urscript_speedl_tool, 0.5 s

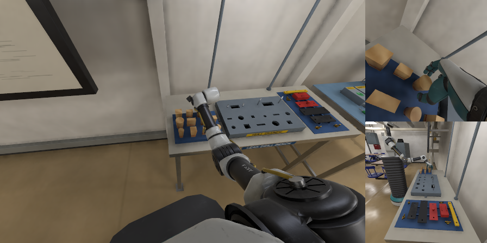R 110 616 635, 0 100 0, -10 0 99, 57, tips 15 11 124, 23 82 125, 6 83 125, -10 40 66, -21 39 60. Base. Head -23 49. Camera 672, 0 75 66, 100 0 0

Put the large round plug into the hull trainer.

speedl(in_tool([-0.001, -0.001, 0.004, 0.01, 0.00, 0.00]), a=5)
rq_move(131)
set_thumb([0.000, 0.012, 0.000])
set_index([-0.001, -0.010, 0.000])
set_middle([0.000, -0.009, -0.001])
set_ring([0.000, 0.000, 0.000])
set_little([0.000, 0.000, 0.000])
set_base([0.000, 0.000, 0.000])
set_head([0.00, 0.00])
